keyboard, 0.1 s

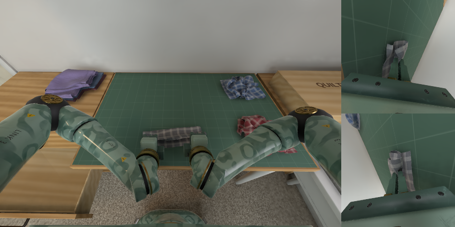R 88 458 243, 0 58 81, 0 81 -58, 4. L -67 460 233, 0 59 81, 0 -81 59, 3. Base. Head 0 52. Camera 1282, 0 78 62, 100 0 0

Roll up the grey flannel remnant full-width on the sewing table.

R> r1 z16 L> r1 z17
